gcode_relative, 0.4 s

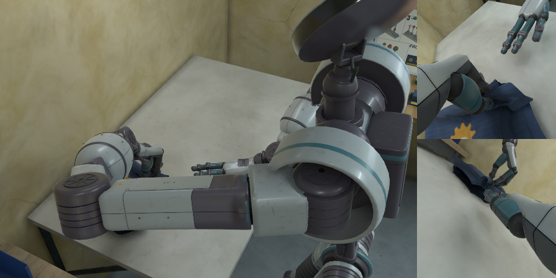R 396 -208 806, 39 4 -92, 86 35 38, 35, tips 72 128 92, 37 177 119, 7 190 125. L 619 -72 893, 1 5 -100, 10 99 5, 3, tips 21 -43 154, 30 -66 155, 6 -66 155. Base. Camera -29 789 1989, 33 -68 -66, -90 -43 -1

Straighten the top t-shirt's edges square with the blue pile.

T1 G91 G1 X0.0 Y0.0 Z0.0 A0.0 B0.0 C0.0 S35.1
T2 G91 G1 X0.3 Y8.7 Z-5.8 A0.0 B0.0 C0.0 S0.0
